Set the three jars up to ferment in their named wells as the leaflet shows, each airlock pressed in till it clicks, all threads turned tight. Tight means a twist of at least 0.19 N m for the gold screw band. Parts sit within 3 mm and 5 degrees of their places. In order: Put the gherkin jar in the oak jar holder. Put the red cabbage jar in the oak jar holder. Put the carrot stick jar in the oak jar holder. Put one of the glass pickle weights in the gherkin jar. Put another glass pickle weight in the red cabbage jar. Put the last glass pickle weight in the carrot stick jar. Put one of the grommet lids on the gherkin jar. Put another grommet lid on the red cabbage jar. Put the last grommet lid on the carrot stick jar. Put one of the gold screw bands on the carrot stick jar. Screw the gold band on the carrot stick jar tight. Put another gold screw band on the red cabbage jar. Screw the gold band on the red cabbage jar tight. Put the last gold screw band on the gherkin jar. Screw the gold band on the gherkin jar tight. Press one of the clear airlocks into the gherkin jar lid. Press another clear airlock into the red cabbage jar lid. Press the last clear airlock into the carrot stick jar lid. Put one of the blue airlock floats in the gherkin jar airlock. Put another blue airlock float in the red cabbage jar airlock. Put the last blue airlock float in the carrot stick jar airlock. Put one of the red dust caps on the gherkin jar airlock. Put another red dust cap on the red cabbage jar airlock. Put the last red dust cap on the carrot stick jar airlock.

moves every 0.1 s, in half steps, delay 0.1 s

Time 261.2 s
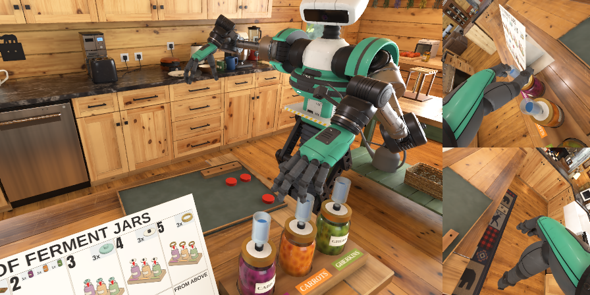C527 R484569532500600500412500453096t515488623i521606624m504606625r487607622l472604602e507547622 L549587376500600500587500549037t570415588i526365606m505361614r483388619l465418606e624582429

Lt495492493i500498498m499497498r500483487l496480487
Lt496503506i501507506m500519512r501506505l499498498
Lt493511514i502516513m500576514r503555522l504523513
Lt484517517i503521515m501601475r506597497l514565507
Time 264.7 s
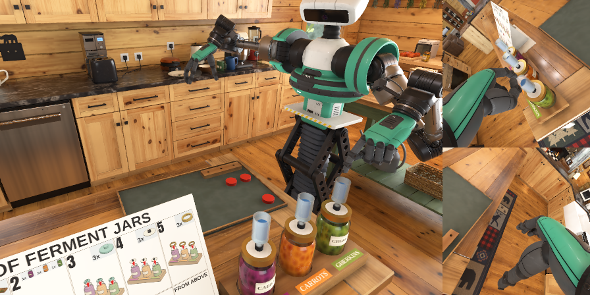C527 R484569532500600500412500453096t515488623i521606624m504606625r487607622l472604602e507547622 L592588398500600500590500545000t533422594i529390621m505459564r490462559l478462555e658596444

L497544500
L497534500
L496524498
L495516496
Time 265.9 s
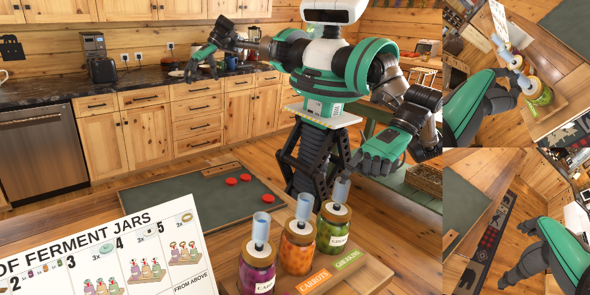C527 R484569532500600500412500453096t515488623i521606624m504606625r487607622l472604602e507547622 L592595397500600500590500545000t533422594i529390621m505459564r490462559l478462555e658599447

L496460501
hold
hold
hold
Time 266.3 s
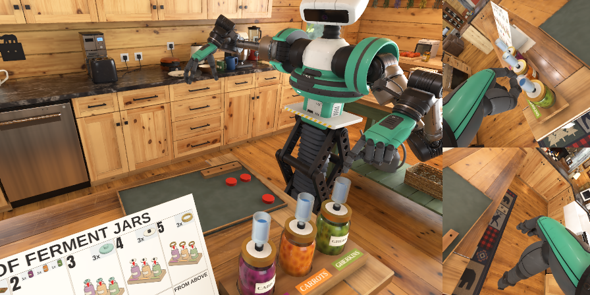C527 R484569532500600500412500453096t515488623i521606624m504606625r487607622l472604602e507547622 L592588398500600500590500545000t533422594i529390621m505459564r490462559l478462555e658596444

Lt500502502
Lt498515515i498501501m500502512
Lt493547531i496503503m500490541r500500502l501500501
Lt488573527i496505503m500459556r500499503
Lt487565513i497504502m501436543r500498506l501500502
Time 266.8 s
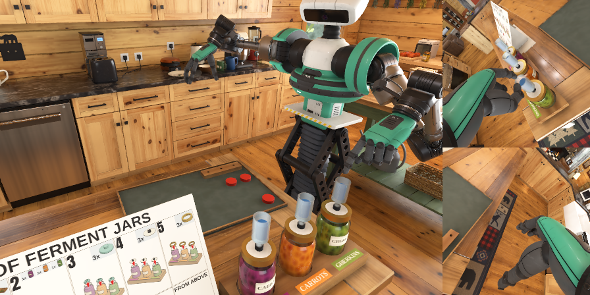C527 R484569532500600500412500453096t515488623i521606624m504606625r487607622l472604602e507547622 L592588398500600500590500545000t531440612i527391622m505462582r490463559l478462555e658596444

Lt488544498m501446518l501499504
Lt493522495i499500500l500499503
Lm500491499l500499502
Lt499504499r500499501
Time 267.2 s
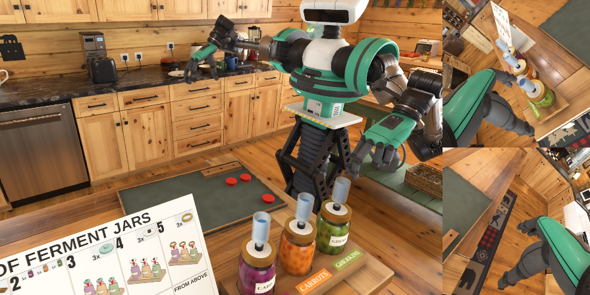C527 R484569532500600500412500453096t515488623i521606624m504606625r487607622l472604602e507547622 L592588398500600500590500545096t516510624i524394624m506395626r490461565l478462559e658596444

hold
hold
L484498509500504500500t500493501i500506501m500502500
L471496524500508500500t500489501i500511501m500508500e516500508
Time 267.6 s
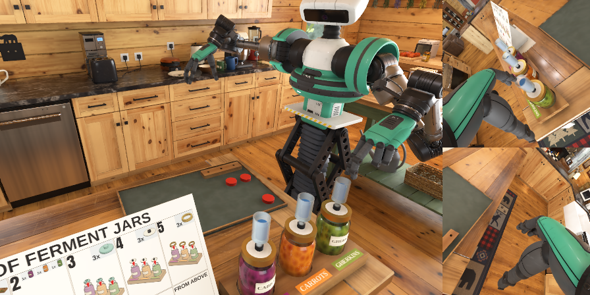C527 R484569532500600500412500453096t515488623i521606624m504606625r487607622l472604602e507547622 L592588398500600500590500544096t515512623i524395624m506394625r490460566l478461559e658596444

L454498542501514502500t500488501i500514501m500512500e524492505
L443502554501518502500t500488500i500512500m500512500e515496504
L431508565501522502500t500488500i500512500m500512500
L424516573501524502500t500494500i500504500m500512500
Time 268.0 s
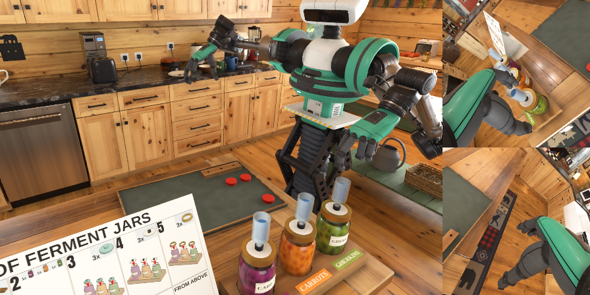C527 R484569532500600500412500453096t515488623i521606624m504606625r487607622l472604602e507547622 L584588406500600500593500537075t515498624i524410626m506406625r490460566l478461559e660593442

L421526575501524502500t500495500i500504500m500505500
L423534574501524502500t500499500i501500500
L426544572501524502500t500495500i500503500m500501500r500500499
L429550569501524502500t500499500i500501500m500502500r500500501
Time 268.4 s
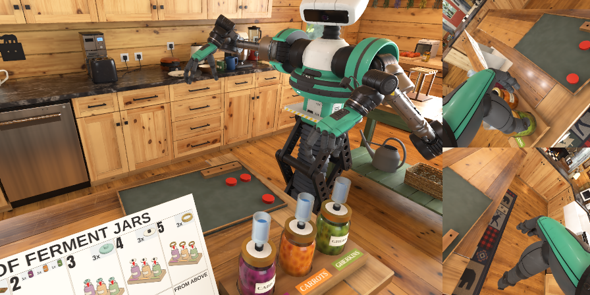C527 R484569532500600500412500453096t515488623i521606624m504606625r487607622l472604602e507547622 L570592421501600499598499521060t515490624i524416625m506415625r490460566l478461559e657593440

L431558568502524503500t500497500i500502500r500500499
L433566564502524503500t500501500i500501500r500500501
L436572562502524503500m500501500
L441578558501524502500t500501500
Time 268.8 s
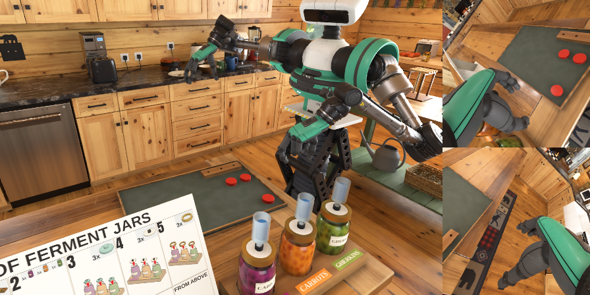C527 R484569532500600500412500453096t515488623i521606624m504606625r487607622l472604602e507547622 L556606437501600500600499502056t515488624i524418625m506417625r490460566l478461559e650597440

L446584552501524502500
L452590545501524502500i500499500
L462596533501524502500e512528533
L472602523501524502500
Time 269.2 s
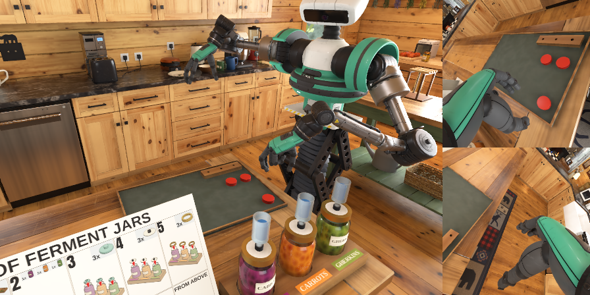C527 R484569532500600500412500453096t515488623i521606624m504606625r487607622l472604602e507547622 L547620446501600500599499486056t515489624i524418626m506418625r490460567l478461559e645601443

L484598509501520502500
L492586503500516503500
L496566498500510503500
L498548497
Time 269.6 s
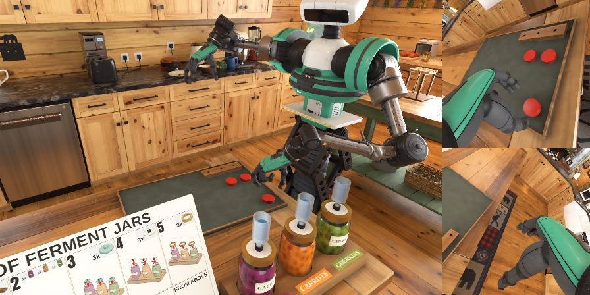C527 R484569532500600500412500453096t515488623i521606624m504606625r487607622l472604602e507547622 L544640450500600500596500471056t515489624i524417625m506418625r490460567l478461559e644606448

L498528497
L498514497
hold
hold
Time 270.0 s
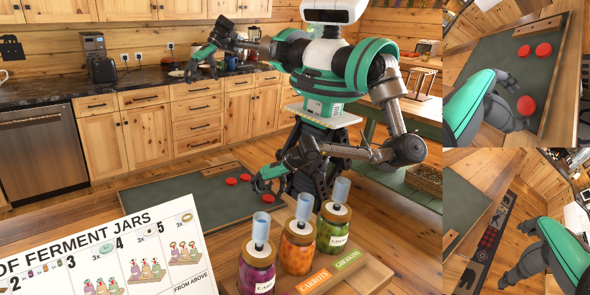C527 R484569532500600500412500453096t515488623i521606624m504606625r487607622l472604602e507547622 L544645450500600500595500470056t515489624i524417625m506418625r490460567l478461559e645607449

hold
hold
hold
L496506495
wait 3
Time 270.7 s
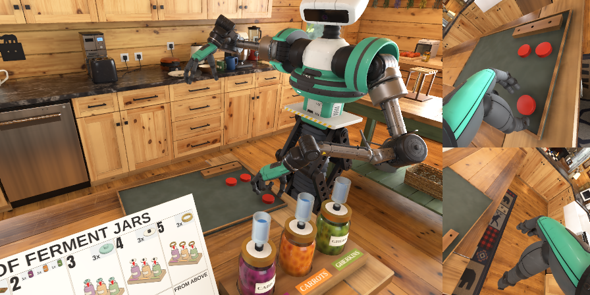C527 R484569532500600500412500453096t515488623i521606624m504606625r487607622l472604602e507547622 L544645450500600500595500470056t515489624i524417625m506418625r490460567l478461559e645607449

L497520500t500495500i500505500m500505500
L498534501
L498538501t500495500i500505500m500505500
L499530498t500496500i500505500m500505500
L499520498t500496500i500505500m500505500
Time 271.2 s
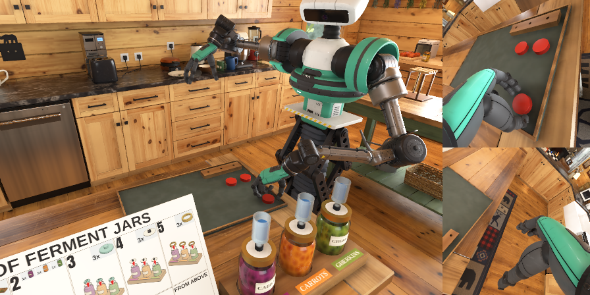C527 R484569532500600500412500453096t515488623i521606624m504606625r487607622l472604602e507547622 L544650450500600500595500470047t515484624i524422626m506423625r490460567l478461559e645608450

Lt500496500i500506500m500505500
Lt500496500i500506500m500505500
Lt500499500i500506500m500505500
Lt500496499i500502499m500501499r500500499
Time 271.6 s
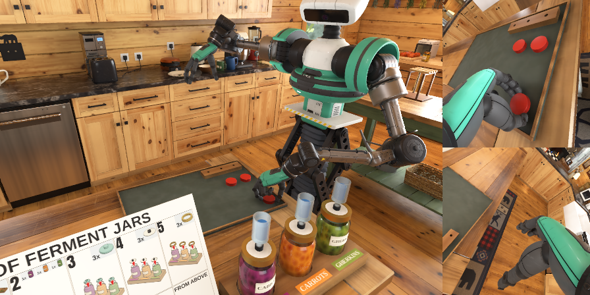C527 R484569532500600500412500453096t515488623i521606624m504606625r487607622l472604602e507547622 L544651450500600500595500470038t515482625i524429626m506429626r490460567l478461559e646608451

Lt501489498i499504499m500503499r500500497l501499498
Lt501481496i499506498m500506497
L496504498t502481496i499507498r500500497l501499497
L496490498500498500500t502482497i499509498m500508498r500500497
L496470495500494500500r500500497l500500498
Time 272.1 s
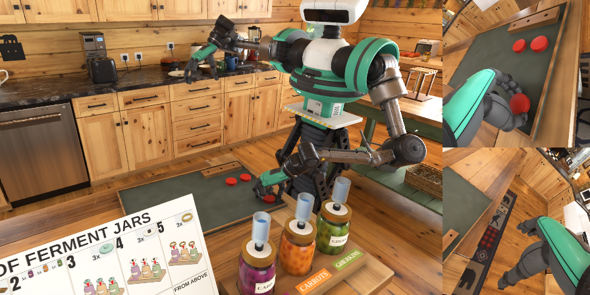C527 R484569532500600500412500453096t515488623i521606624m504606625r487607622l472604602e507547622 L544651450500600500595500470036t515480624i524430625m506429625r490460563l479460557e646608451

L498446491500486500500t501488498i499507499m500506499r500500497l500500498
L502430486502478499500r500500497l500500498
L508416477502472499500t501487498m500507498l500499498e534482492
L511408467500470500500t501485497i499508498r500499497l500499498e533480488
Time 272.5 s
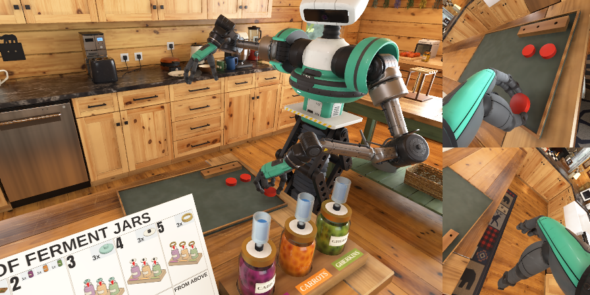C527 R484569532500600500412500453096t515488623i521606624m504606625r487607622l472604602e507547622 L545638449500600500598500481036t515480624i524429625m506429625r490460559l479460554e647606448

L518408457499472498500t501483497i499509498m500508497l500499498e534476485
L522410449500474497500t501482496m500509497l500499498
L525416442502474499500r500499499
L527422435500476500500
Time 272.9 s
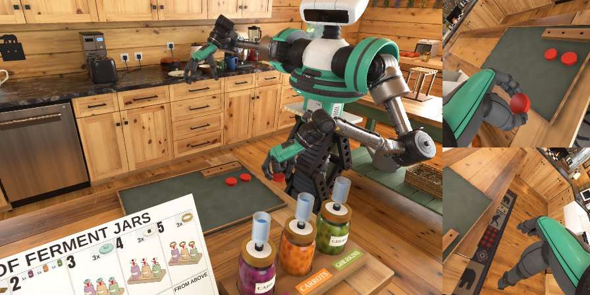C527 R484569532500600500412500453096t515488623i521606624m504606625r487607622l472604602e507547622 L550619440500600500600500501036t515480624i524430625m506429625r490459557l478458551e649601444

L530426433500478500500
L532428429500478500500r499499499
L534434425502480499500
L536438421500482497500t501485497i498508498m500507498r500499499
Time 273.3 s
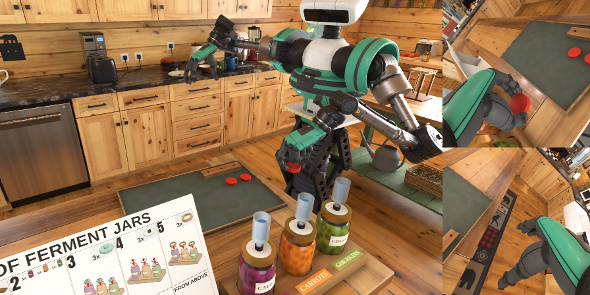C527 R484569532500600500412500453096t515488623i521606624m504606625r487607622l472604602e507547622 L557605428499600500599501516036t515480624i524430625m506429625r490458556l478458551e651596440

L537442418500484497500t501483497m500508498
L537448416500486500500t501488498i499506499m500506499
L537454416500488500500m500506498
L540458416500490500500
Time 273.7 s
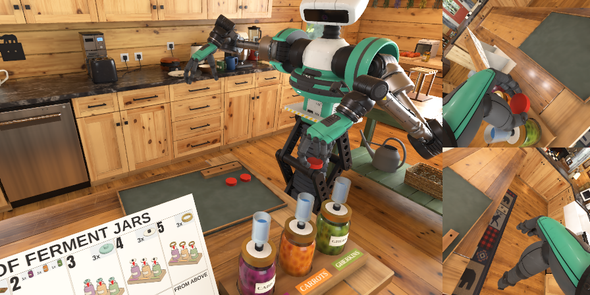C527 R484569532500600500412500453096t515488623i521606624m504606625r487607622l472604602e507547622 L566592412500600500596500528036t515480624i524430625m506429625r490457556l478458551e653590436

L535468422500492500500
L529482432499494498500
L516502454t501486497i499507498m500507498
L507516472m500506498
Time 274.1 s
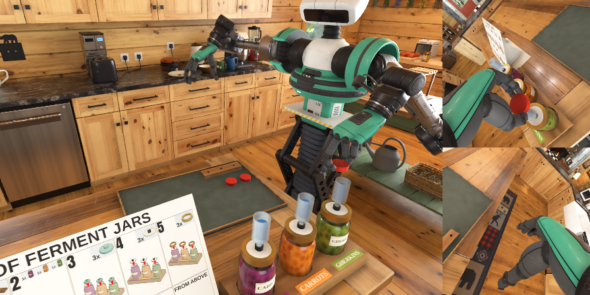C527 R484569532500600500412500453096t515488623i521606624m504606625r487607622l472604602e507547622 L575585395500600500594500534036t515480624i524430625m506429625r490457556l478458551e655585434

L499516488500500500500t501487498i499506499
hold
L492502499
hold
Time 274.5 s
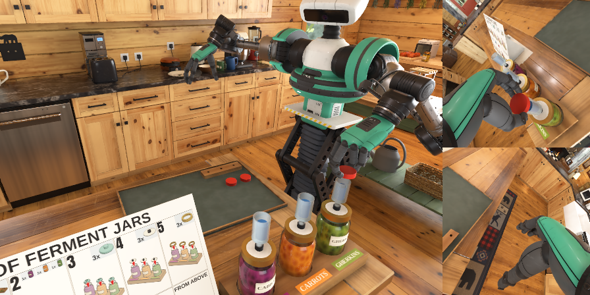C527 R484569532500600500412500453096t515488623i521606624m504606625r487607622l472604602e507547622 L577587393500600500594500534036t515480624i524430626m506429625r490457556l478458551e655586435

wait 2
L492500499
L490500500
hold
L490500497
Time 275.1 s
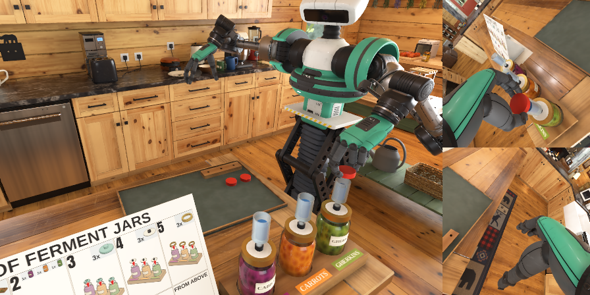C527 R484569532500600500412500453096t515488623i521606624m504606625r487607622l472604602e507547622 L576587394500600500594500534036t515480624i524430626m506429625r490457556l478458551e655586435

hold
hold
L495508504492500503500
L499514508483500507500
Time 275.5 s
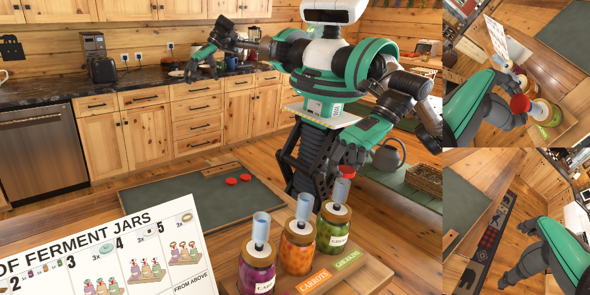C527 R484569532500600500412500453096t515488623i521606624m504606625r487607622l472604602e507547622 L576587394500600499594500534036t515480624i524430626m506429625r490457556l478458551e655586435

L499518508483500507500
L498516504489500505500
L494512499
hold
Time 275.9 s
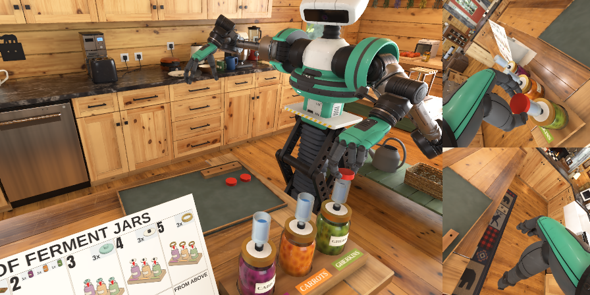C527 R484569532500600500412500453096t515488623i521606624m504606625r487607622l472604602e507547622 L577590395495599489594508534036t515480624i524430626m506429625r490457556l478458551e657592440

hold
hold
L495506496
L494510495
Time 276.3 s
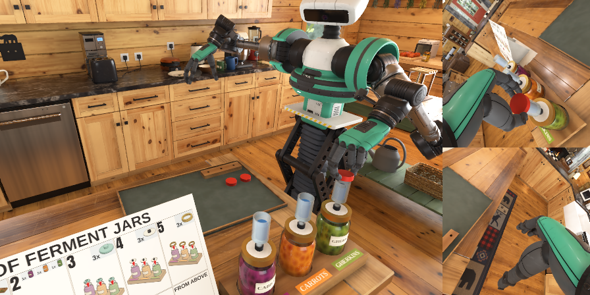C527 R484569532500600500412500453096t515488623i521606624m504606625r487607622l472604602e507547622 L576590395495599489594508534036t515480624i524430626m506429625r490457556l478458551e657592440

L491512492
L491510492
L490510493502500499500
L492510496503500498500
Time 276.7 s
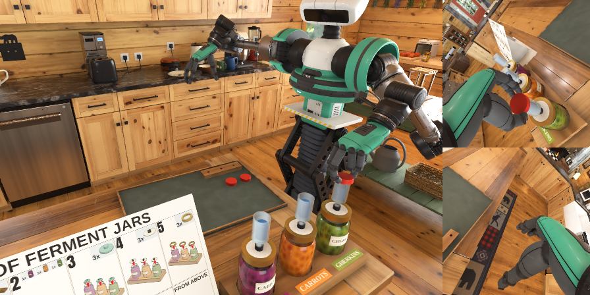C527 R484569532500600500412500453096t515488623i521606624m504606625r487607622l472604602e507547622 L576592394495599489594508534036t515480624i524430626m506429625r490457556l478458551e657593440

L493508498
L493504498
hold
hold
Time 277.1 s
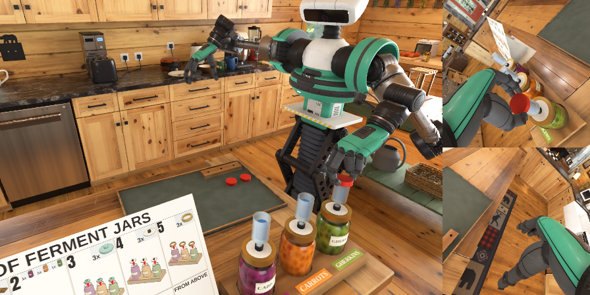C527 R484569532500600500412500453096t515488623i521606624m504606625r487607622l472604602e507547622 L576593394497599490594507535036t515480624i524430626m506429625r490457556l478458551e657592440

L492506496509500498500
L491508494516500495500
L491510494515502494500
L492508496509502496500
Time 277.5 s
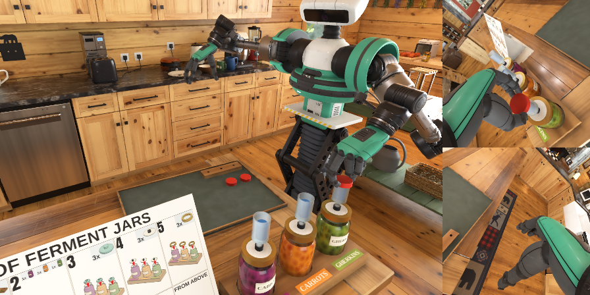C527 R484569532500600500412500453096t515488623i521606624m504606625r487607622l472604602e507547622 L576594394499600497594502535036t515480624i524430626m506429625r490457556l478458551e656591439

L492506499
hold
hold
Lm499506499
Lt501490498i500505499m499504499
